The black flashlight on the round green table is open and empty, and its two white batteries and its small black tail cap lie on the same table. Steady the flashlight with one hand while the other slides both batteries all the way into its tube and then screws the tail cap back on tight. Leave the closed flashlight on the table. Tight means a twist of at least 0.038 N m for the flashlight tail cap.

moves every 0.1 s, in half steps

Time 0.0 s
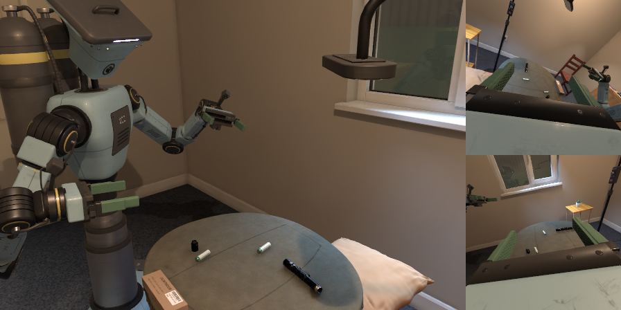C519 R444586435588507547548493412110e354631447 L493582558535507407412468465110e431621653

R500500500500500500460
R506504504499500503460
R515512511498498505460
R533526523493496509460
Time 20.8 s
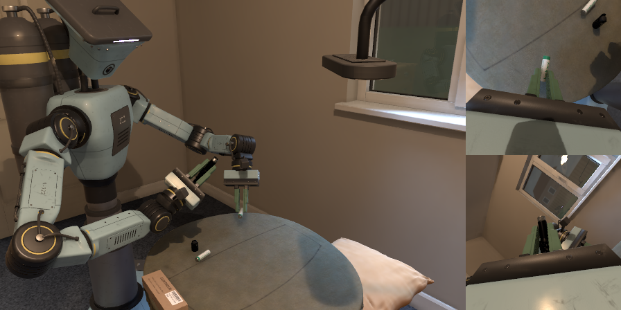C519 R482597506567455558571562466018e394610420 L502641520495587450402505519012e464608610

R489506511506492500500 L493430494498544475500
R495502504 L491430493498548473500
L491430493497550471500
L491430493497550471500
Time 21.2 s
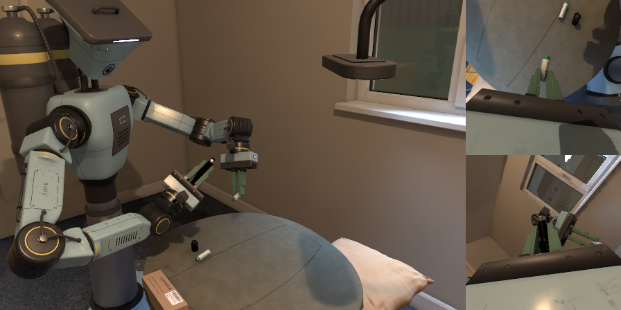C519 R481598508565453560572563471018e395611420 L500626519495587450417525551012e468600610

L491430493497548471500
L491430493497548471500
L491430493497550471500
L491430493497550471500
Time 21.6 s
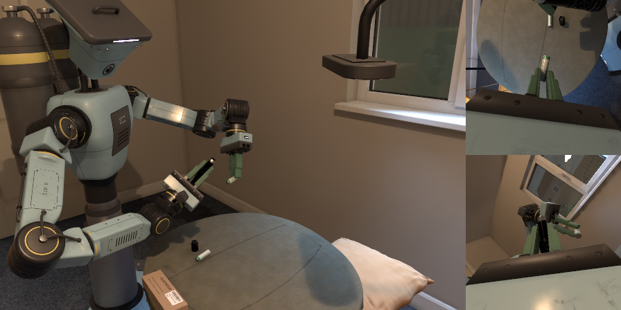C519 R481598507565453560572563471018e395611420 L498611518496587450448541575012e472591609

L490428491497550471500
L490428491497550471500e510462483
L490430491499550470500
L491430493499550470500
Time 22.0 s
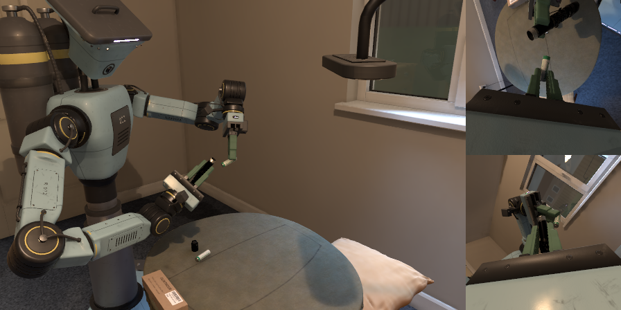C519 R481598507565453560572563471018e395611420 L496596516496586450489549586012e474583606

L491430493497548471500
L491430493497548471500
L491430493497550471500
L491432493497548471500
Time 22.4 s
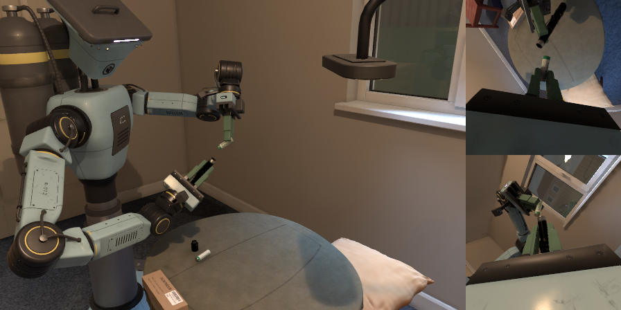C519 R481598507565453560572563471018e395611421 L494581515496586450531549581012e475573603

L491446489496544474500
L491468482497536477500
L494504474498522486500
L498534468500510494500
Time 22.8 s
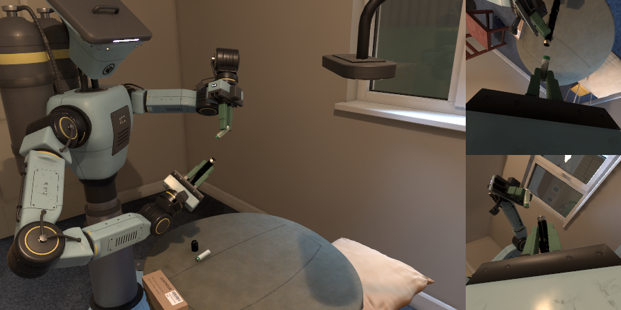C519 R481598507565453560572563471018e395611421 L492575511496586449558543569012e475568600

L502546467
L503542471
L502532478500500500500
L501520487
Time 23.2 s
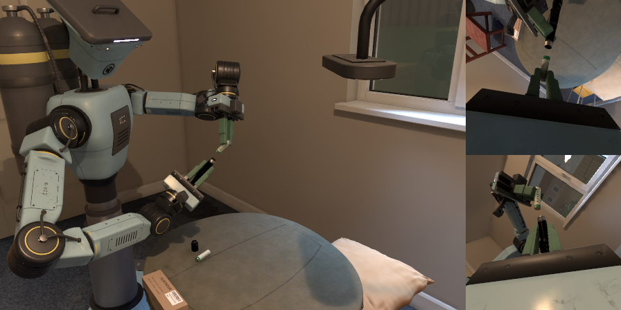C519 R481598507565453560572563471018e395611421 L492583505496586449560543568012e475572596

hold
hold
L500500500
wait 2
L496504502
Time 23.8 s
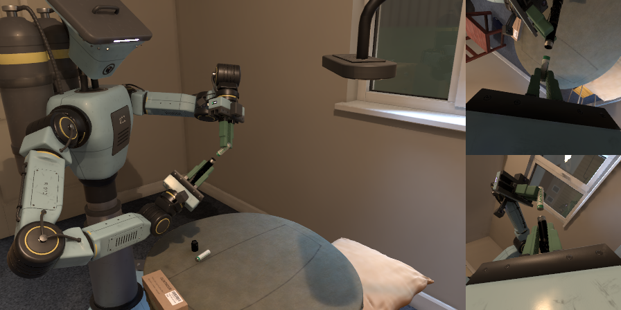C519 R481598507565453560572563471018e395611420 L492584504496586449560543568012e475573596

L490508502499500498500
L488510503
L488510503
L491510504
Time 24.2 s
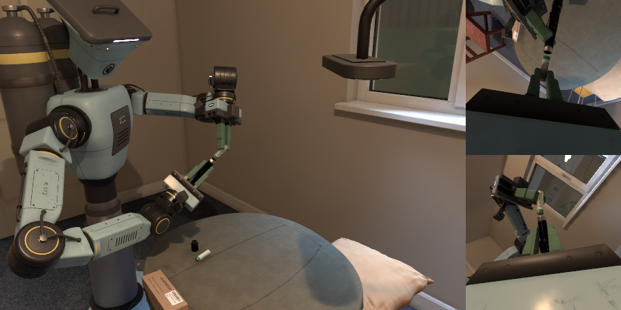C519 R481598507565453560572563471018e395611420 L490586505497586449560543568012e475574597

L494508502
L496506500
hold
L497502499
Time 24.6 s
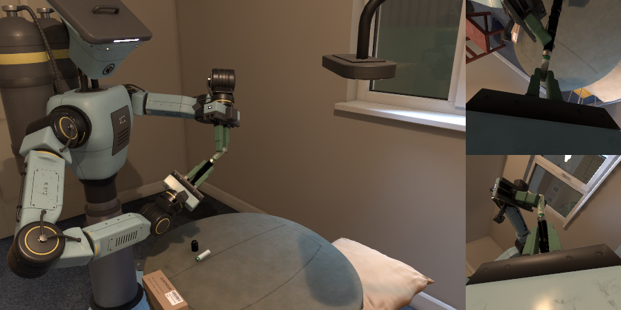C519 R481598507565453560572563471018e395611420 L489588505497586449560543568012e475575598

L499502498
L499502498499500498500e498510496
L500502500498498496500
L497502503493496492500
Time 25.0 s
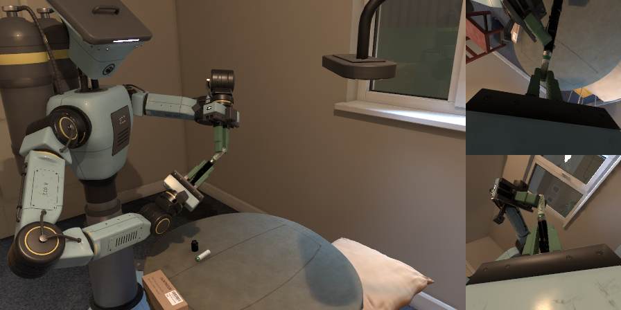C519 R481598507565453560572563471018e395611420 L489588505498586448560542568012e474577598

L495500504488492487500
L494500507488492486500
L495498504490492487500
L497500503493494492500
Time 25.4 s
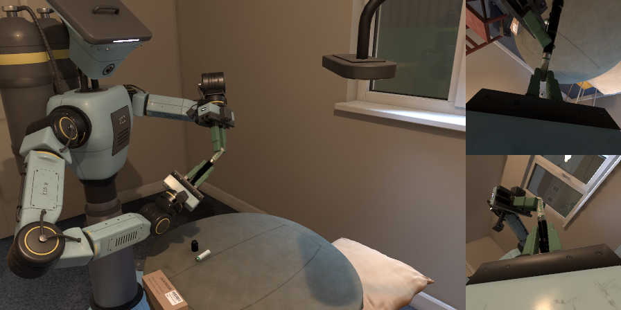C519 R481598507565453560572563471018e395611420 L488588506509581441560542568012e474580603

L498500501497498497500
hold
hold
L494506502
